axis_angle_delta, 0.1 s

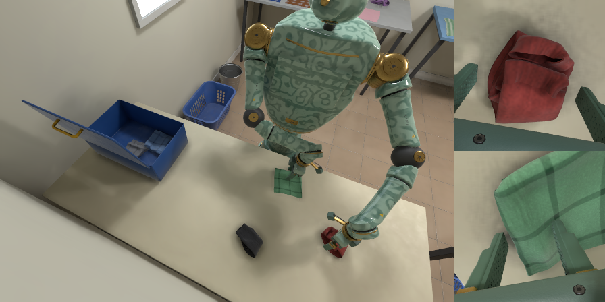R 290 85 26, 7 -20 -98, 99 12 5, 50. L 516 344 33, -1 -1 -100, -86 51 0, 108. Base. Camera 880 -7 960, -51 -22 -83, -42 91 1

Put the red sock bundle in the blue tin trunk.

right position: 0.1 0.0 -0.7; rotation: 0.88 0.42 0.22 0.1
left position: -0.1 0.0 -1.2; rotation: 0.57 -0.82 0.05 0.1
base: 0.0 0.0 0.0
